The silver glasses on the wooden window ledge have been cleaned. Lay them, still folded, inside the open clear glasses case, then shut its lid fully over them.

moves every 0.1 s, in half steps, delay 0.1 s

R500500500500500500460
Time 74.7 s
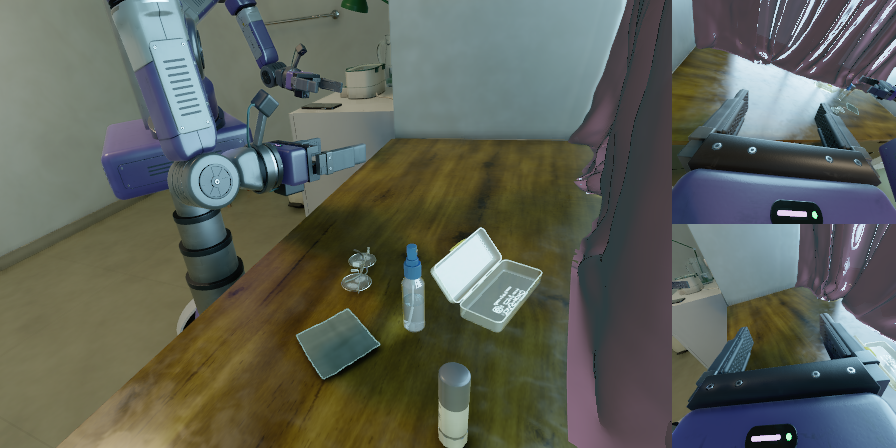C527 R494545405574511566567497426094e440466384 L492540541572516432434482427094e421462591

R500502500498500501460
R500502500498500501460
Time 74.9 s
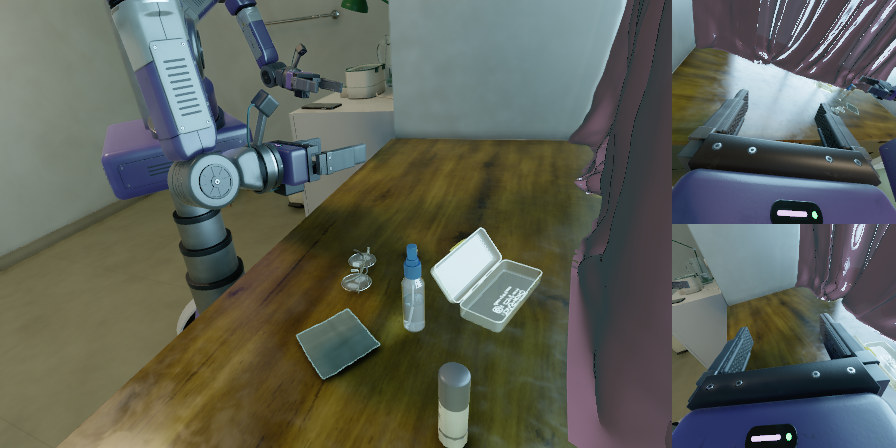C527 R494545405574512566567497426091e440466384 L492540541572516432434482427094e421462591

R502510499491496505460
R501522497481492508466
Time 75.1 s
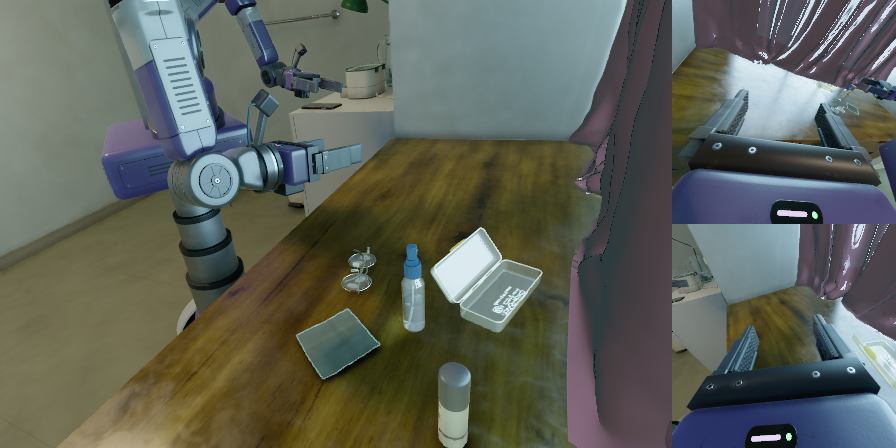C527 R494546405573514566568496426063e440466384 L492540541572516432434482427094e421462591

R502530495474490511500
R502534495470488511500
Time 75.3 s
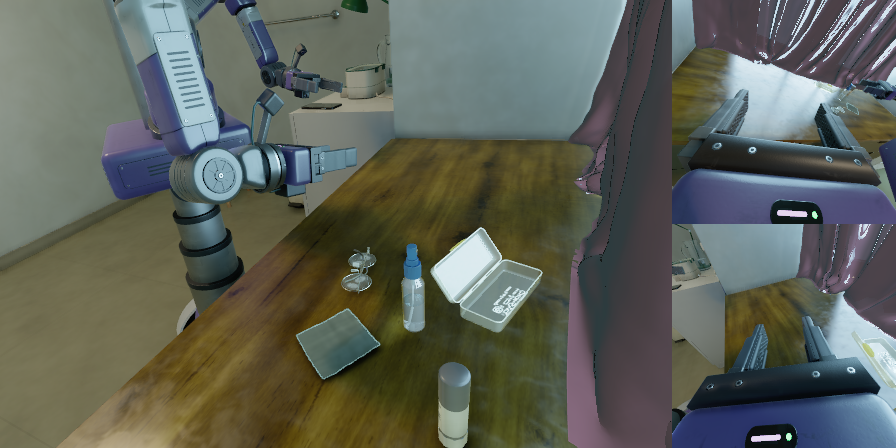C527 R494548404571521567570493429044e441465385 L492540541572516432434482427094e421462591

R503538494466488513500
R503540494467488515500
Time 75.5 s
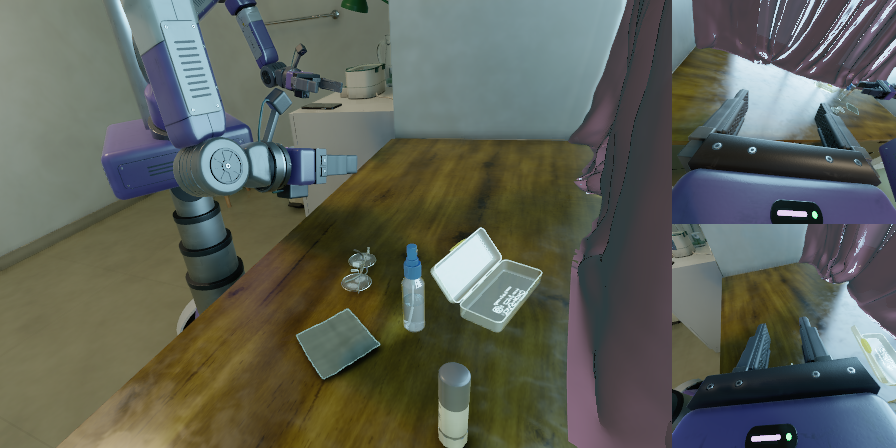C527 R494552404567531567573488433043e442464386 L492540541572516432434482427094e421462591

R502538492467488515500
R501536493466488513500
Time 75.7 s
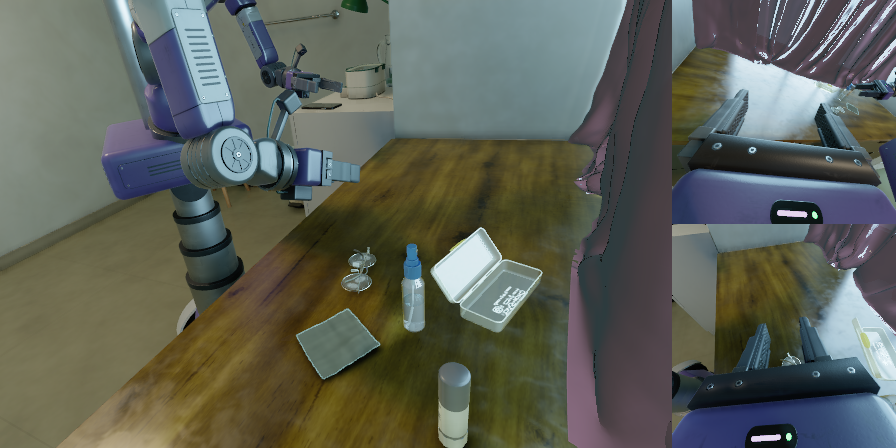C527 R494556403562543566577484438043e444462388 L492540541572516432434482427094e421462591

R500538491466488513500
R502538490467488515500
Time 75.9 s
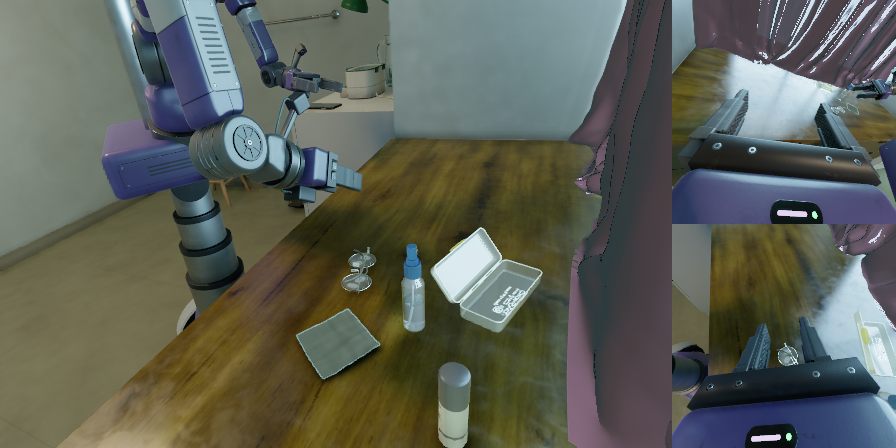C527 R494560402557554562580480444043e446460390 L492540541572516432434482427094e421462591

R503536489465488516500
R502536490465488516500
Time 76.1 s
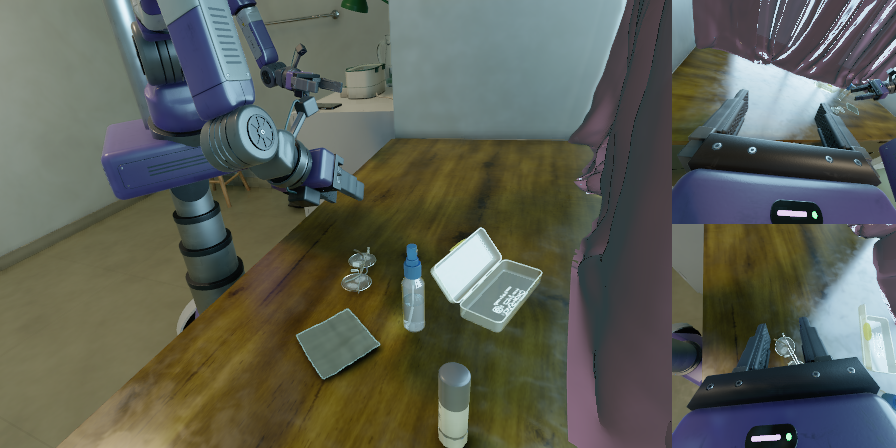C527 R495564401551564558584479450043e448459392 L492540541572516432434482427094e421462591

R501536488466488513500
R501536488466488513500
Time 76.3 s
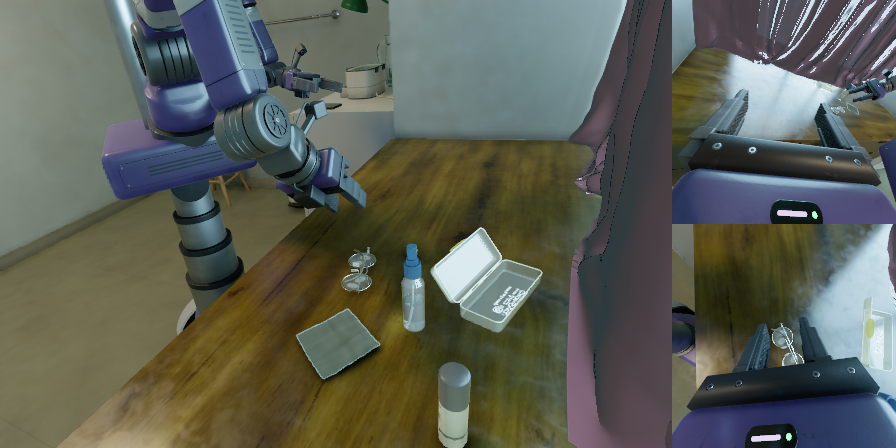C527 R495569399543576549588477458043e451456395 L492540541572516432434482427094e421462591

R501534488467488515500
R501534488467488515500
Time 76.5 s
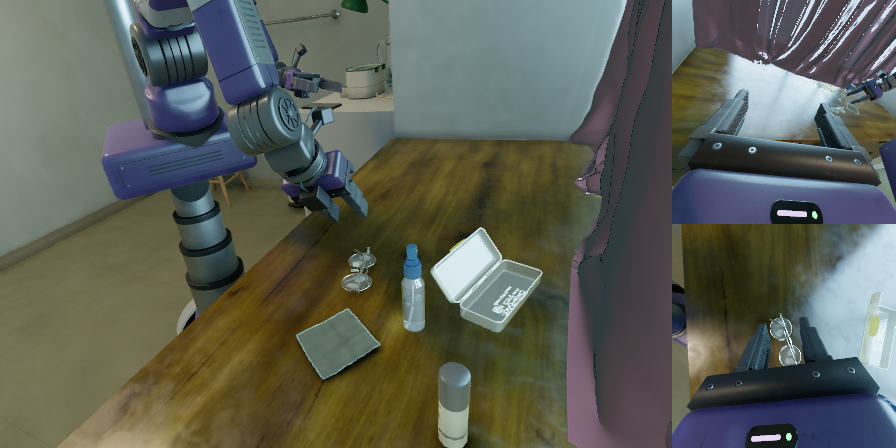C527 R495572398538582543590477464043e452456396 L492540541572516432434482427094e421462591

R502534490469488514500
R502534490474490511500
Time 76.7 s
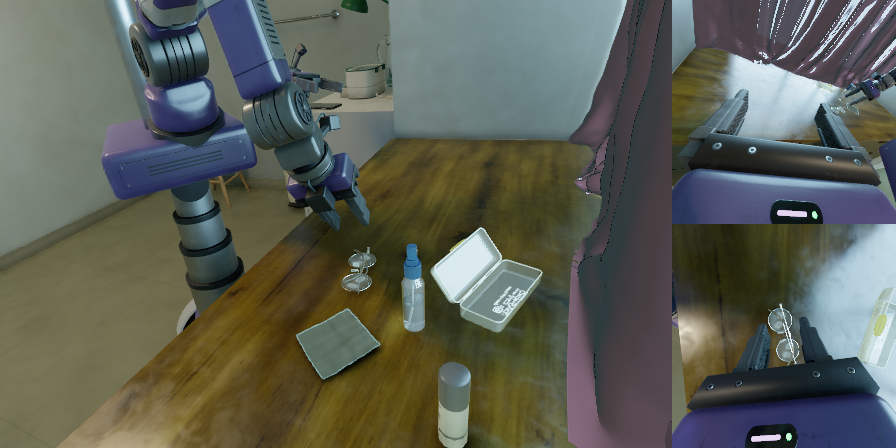C527 R495576397532588535593478471043e454455398 L492540541572516432434482427094e421462591

R501532493481494508500
R498526496490496503500
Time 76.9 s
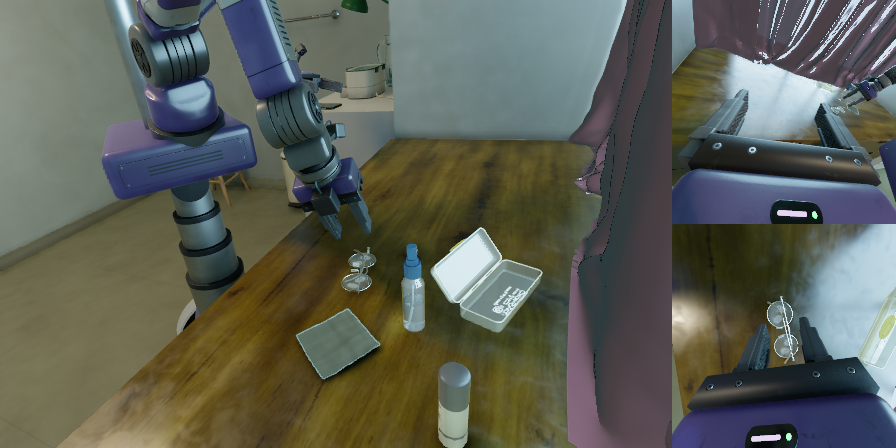C527 R495579396527592528595479476043e457456399 L492540541572516432434482427094e421462591

R500518500496498502500
hold
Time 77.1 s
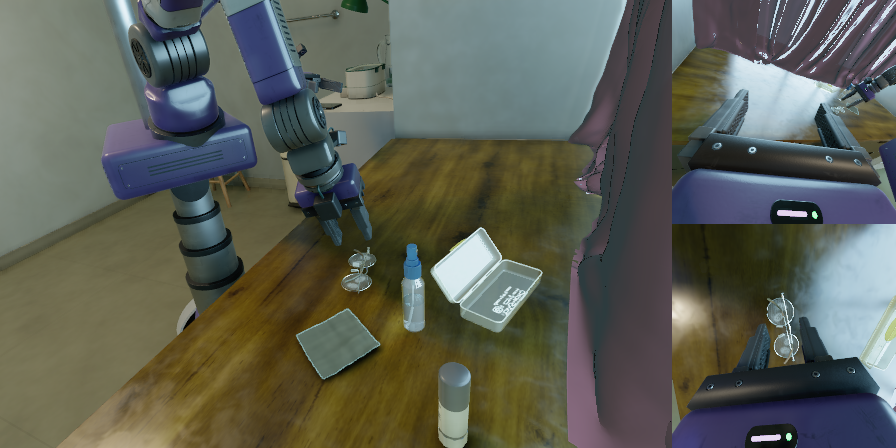C527 R495582396526593526595479477043e458457399 L492540541572516432434482427094e421462591

hold
hold
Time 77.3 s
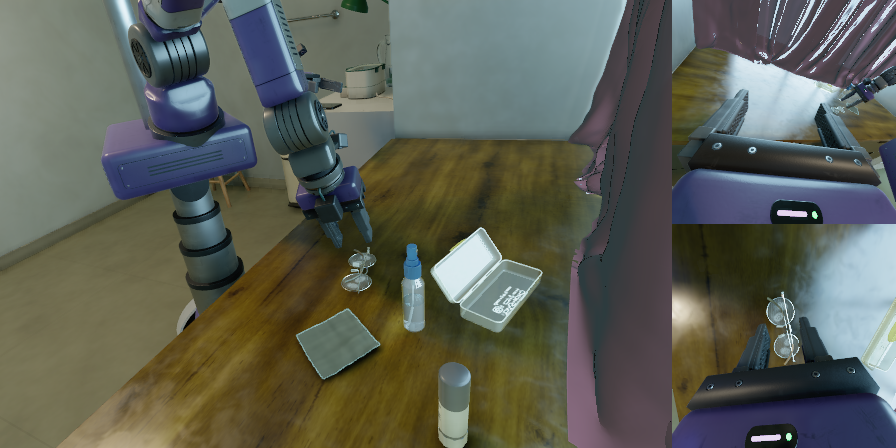C527 R495582396526593526595480477043e459458399 L492540541572516432434482427094e421462591

hold
R499504498500500500497
R501512497500500500496
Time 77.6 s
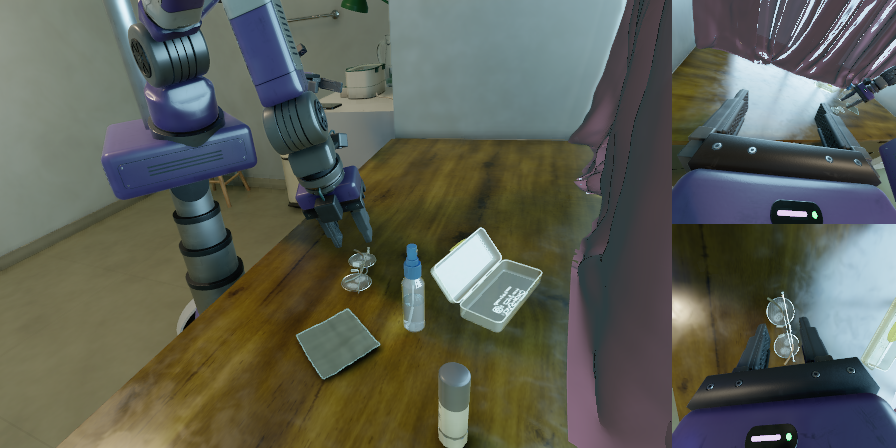C527 R495582396526593526595480477043e459458399 L492540541572516432434482427094e421462591

R503526494
R504536491502502499500
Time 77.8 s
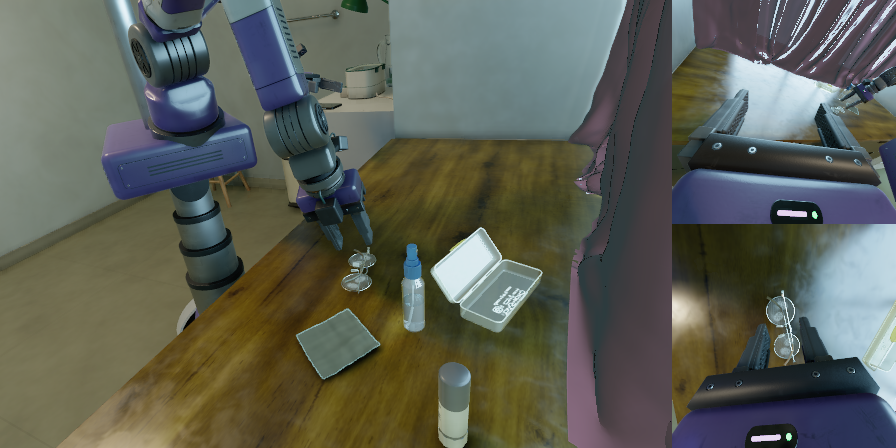C527 R495585395526593526595480477039e460460397 L492540541572516432434482427094e421462591

R504540491502502499497
R502536495
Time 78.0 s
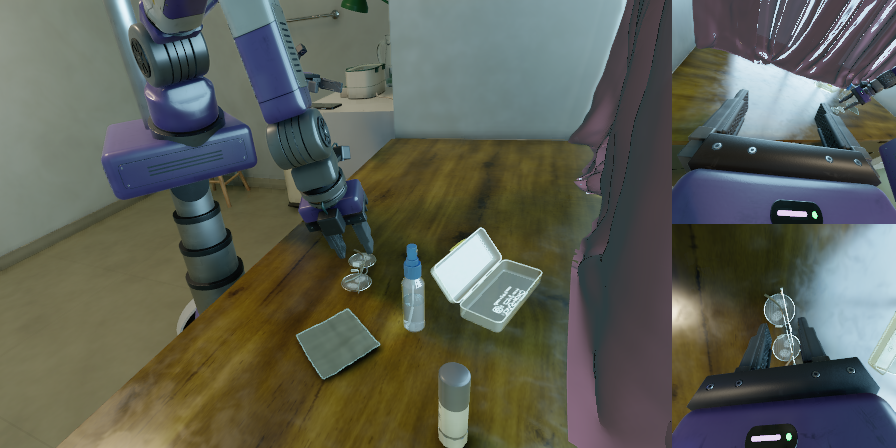C527 R496589394526593526595480477036e460464395 L492540541572516432434482427094e421462591

R500530500499500498497
R500522500
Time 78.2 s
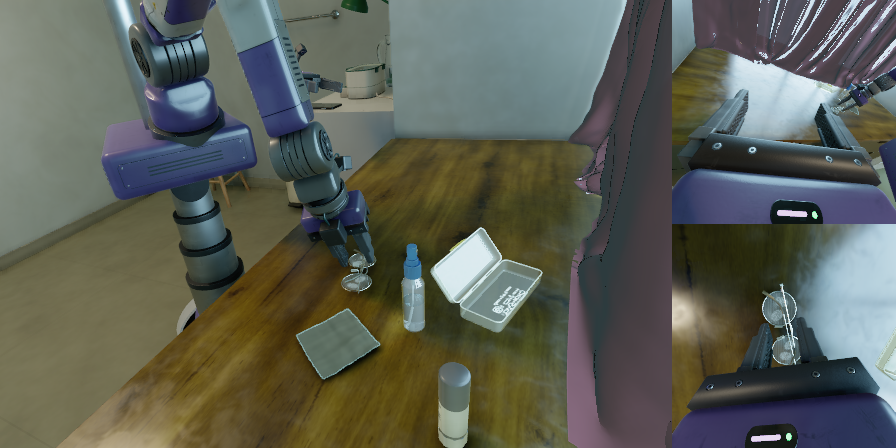C527 R496592394526593526595480476033e461466394 L492540541572516432434482427094e421462591

R500514500
R500506500
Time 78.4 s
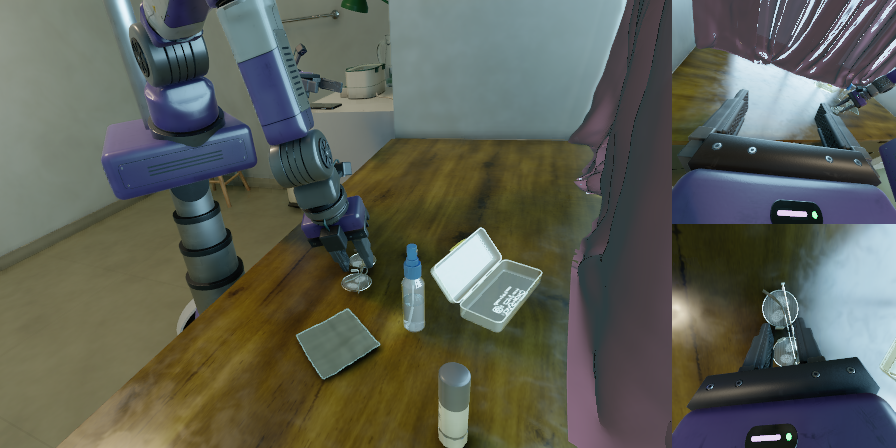C527 R496594394527593526595479477033e460468393 L492540541572516432434482427094e421462591

hold
hold
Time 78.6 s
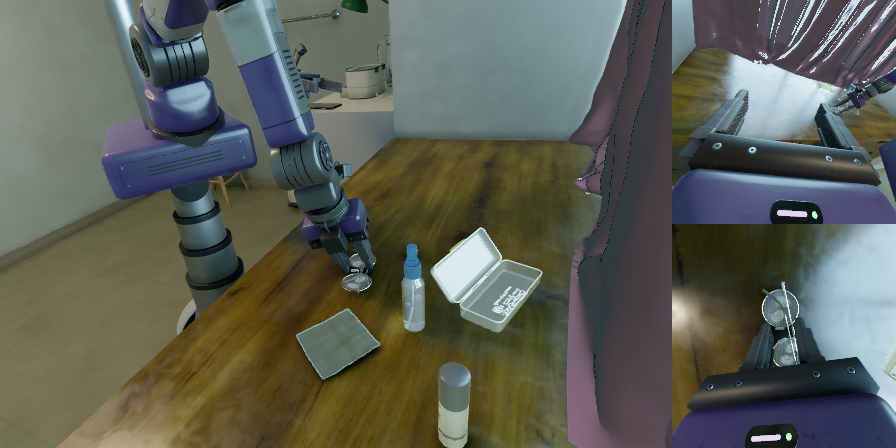C527 R496595394527593526595479477033e460469392 L492540541572516432434482427094e421462591

R500500500500500500497
R500500500500500500496
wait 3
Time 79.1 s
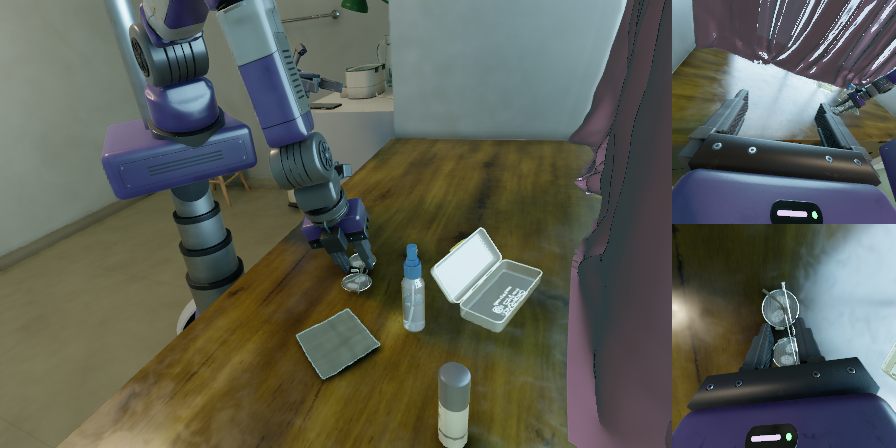C527 R496595394527593526595479477033e460469392 L492540541572516432434482427094e421462591

R500500500500500500497
hold
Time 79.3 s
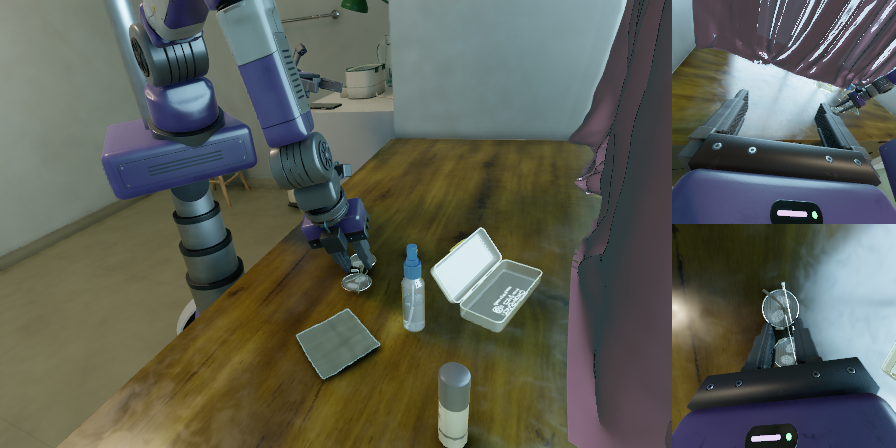C527 R496595394527593526595479477029e460469392 L492540541572516432434482427094e421462591

R500500500500500500497
hold
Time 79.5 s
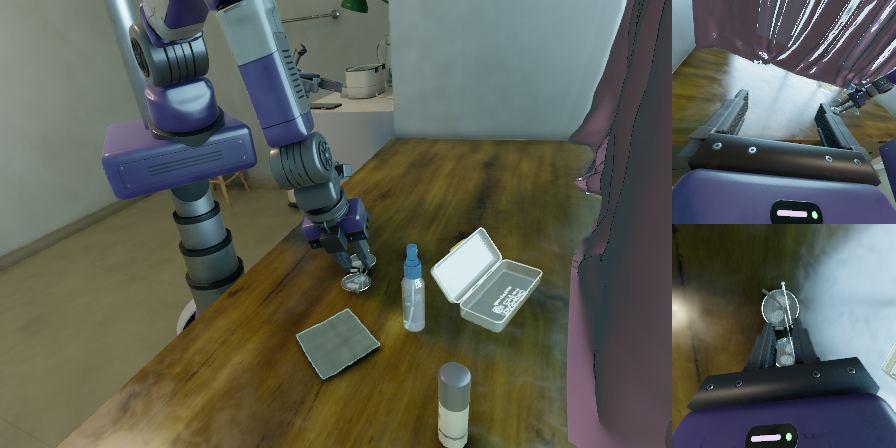C527 R496595394527593526595479477025e460469392 L492540541572516432434482427094e421462591

hold
hold
hold
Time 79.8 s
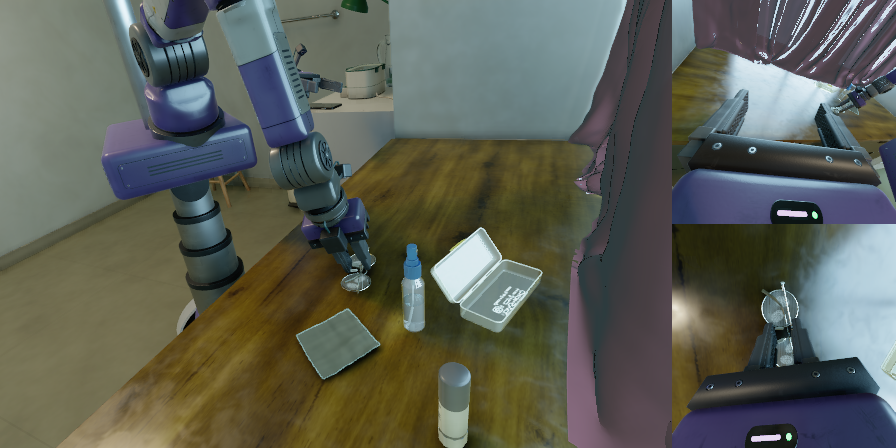C527 R496595394527593526595479477024e460469392 L492540541572516432434482427094e421462591

R500498500
R502492499
R509476495500502500500
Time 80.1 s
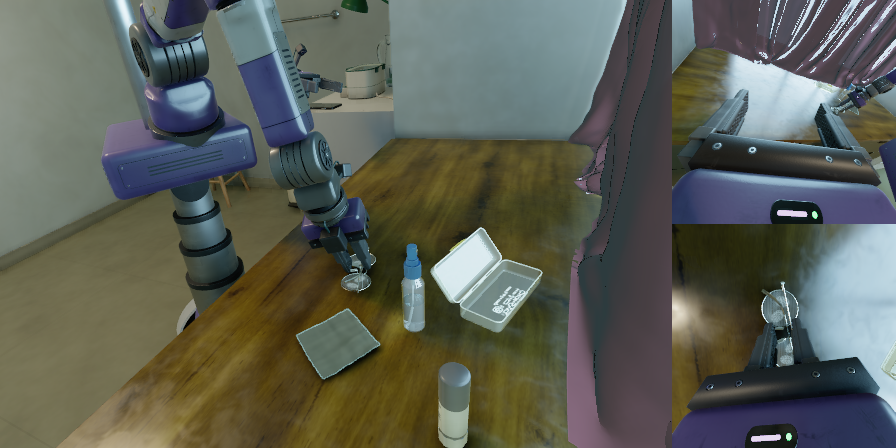C527 R496594394527593526595479477024e460469392 L492540541572516432434482427094e421462591

R516456492500506500500
R528434485501510502500
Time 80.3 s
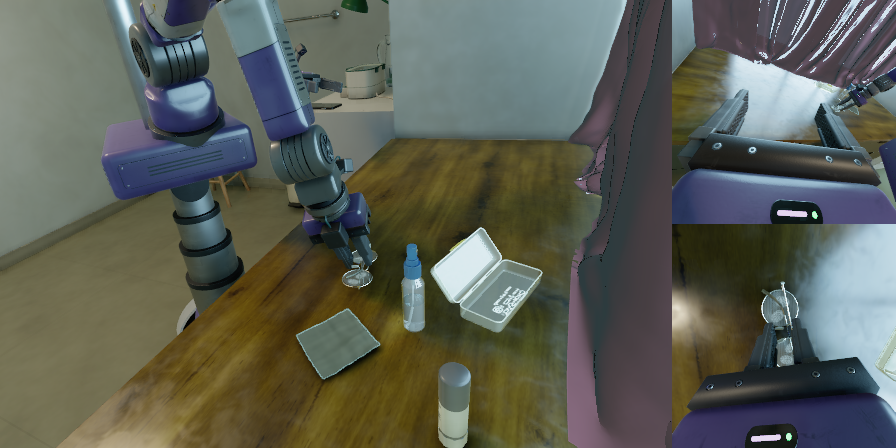C527 R498590393528593525594479475024e461465395 L492540541572516432434482427094e421462591

R541422478501512502500
R550418476500514500500
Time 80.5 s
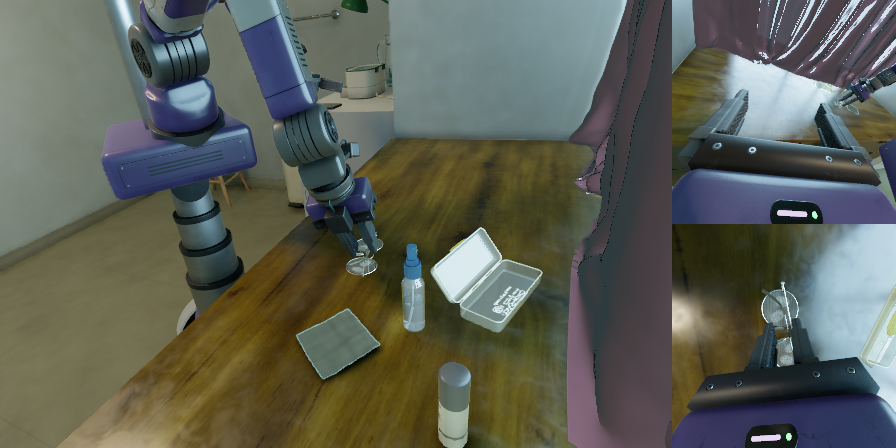C527 R500583392528593525594479472024e461462397 L492540541572516432434482427094e421462591

R553424472500516500500
R565446465500520500500
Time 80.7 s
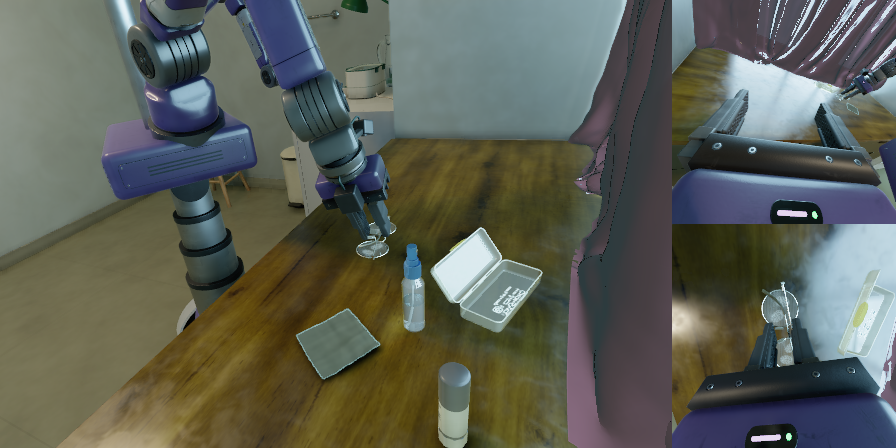C527 R506575389529593523592479467024e462457402 L492540541572516432434482427094e421462591

R578470459500524500500
R587488454500528500500
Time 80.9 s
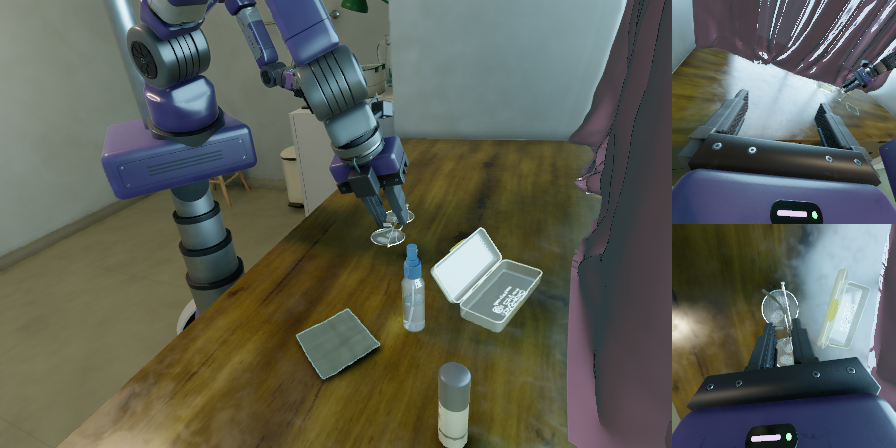C527 R515569384531593520588479457024e465456406 L492540541572516432434482427094e421462591

R590498452500530500500
R588504453500530500500
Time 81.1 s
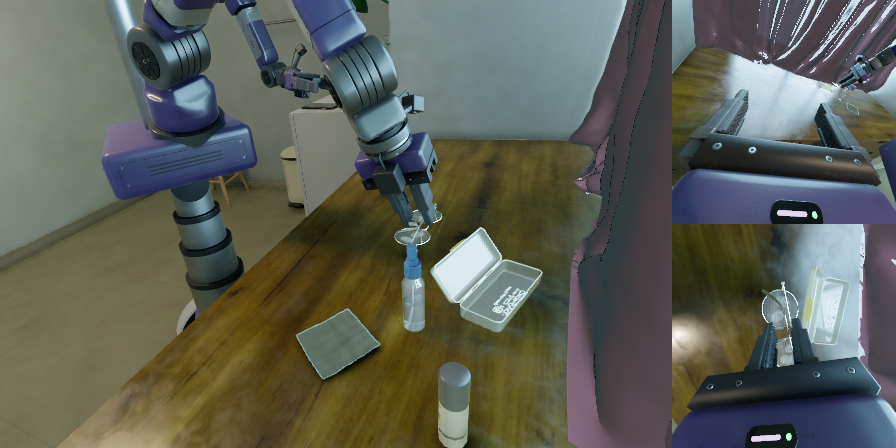C527 R523569380533593517584480450024e467458406 L492540541572516432434482427094e421462591

R583510456499528498500
R572526460499522498500
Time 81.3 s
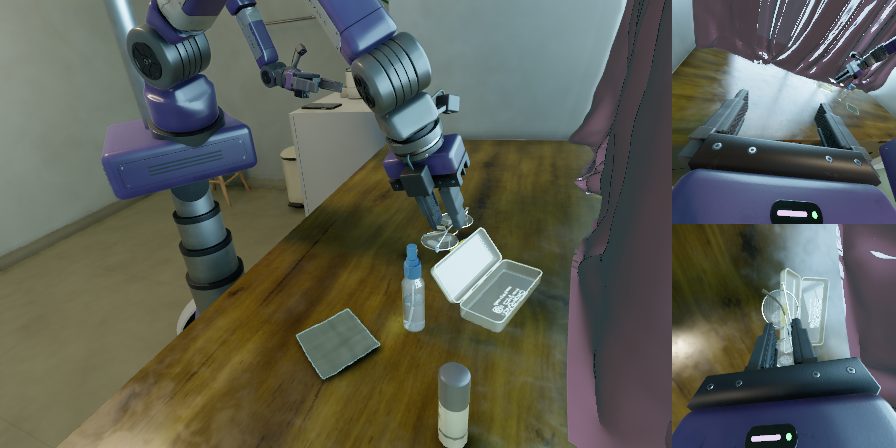C527 R532569375534593514579480442024e472463407 L492540541572516432434482427094e421462591

R559542466499518498500
R547552473500516500500
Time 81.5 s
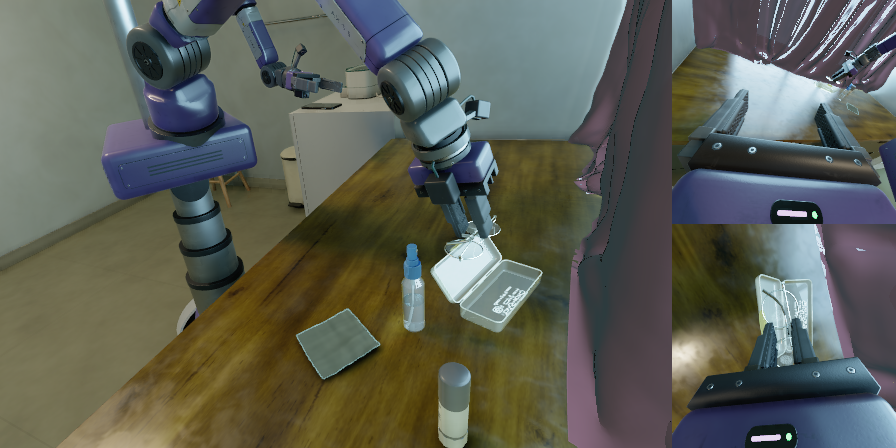C527 R539572371535593511574480436024e477469407 L492540541572516432434482427094e421462591

R538552478498514501500
R526544484497510499500
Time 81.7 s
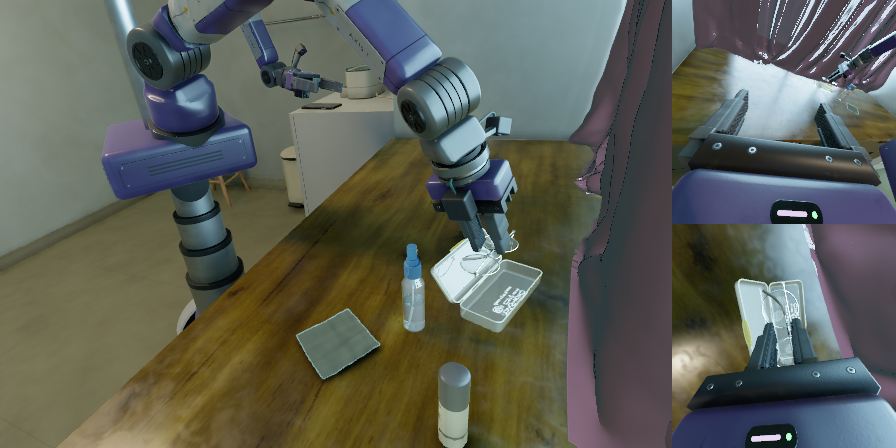C527 R545579368535593509570480431024e481481406 L492540541572516432434482427094e421462591

R516532492499506498500
R504518495
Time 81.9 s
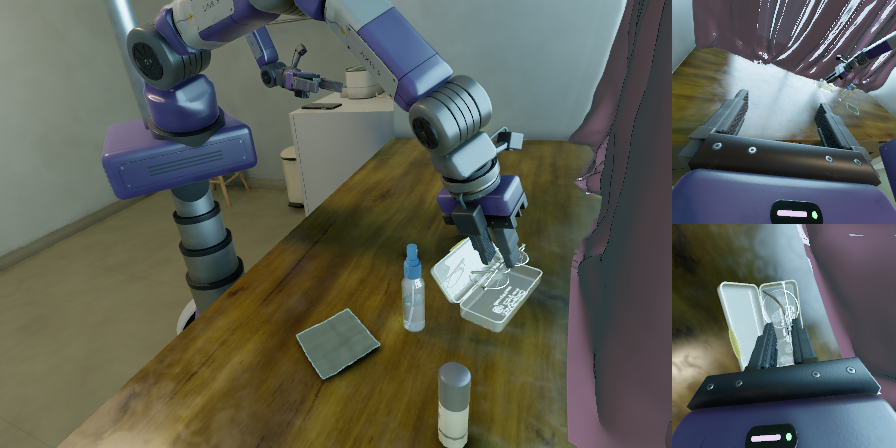C527 R547582367536593507568479430024e482483406 L492540541572516432434482427094e421462591

R502508499
R500502500
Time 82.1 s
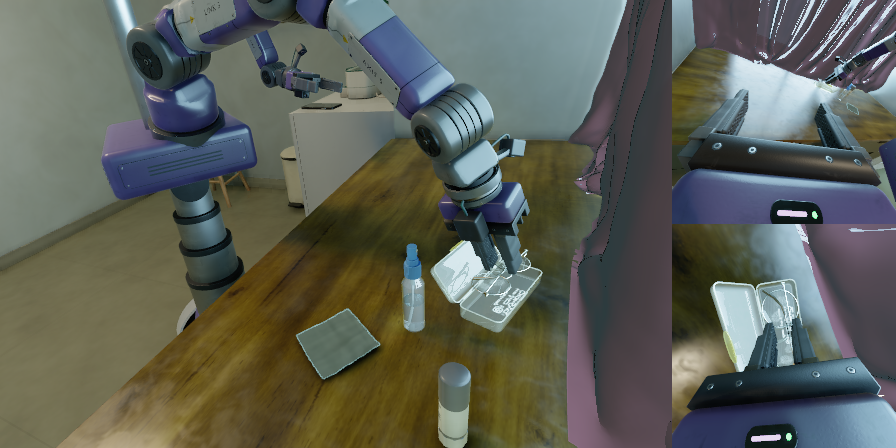C527 R547584367536593507568479429024e483486406 L492540541572516432434482427094e421462591

hold
hold
R500504500
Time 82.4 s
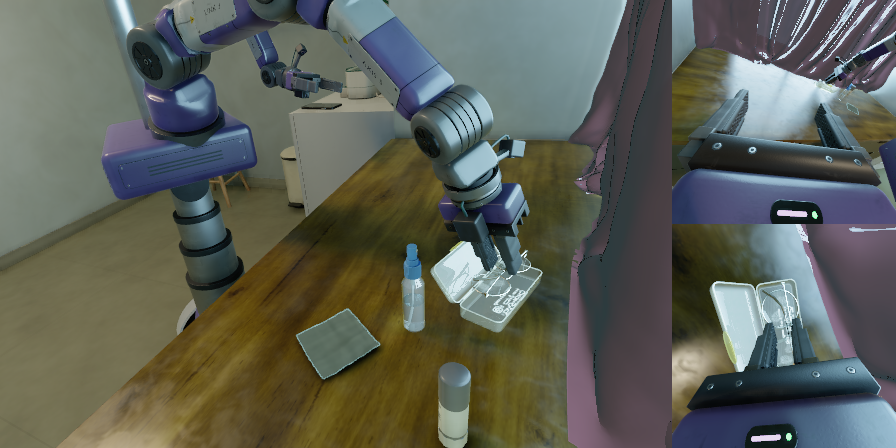C527 R547584367536593507568479429024e483486406 L492540541572516432434482427094e421462591

R502508499
R502518499500502500500
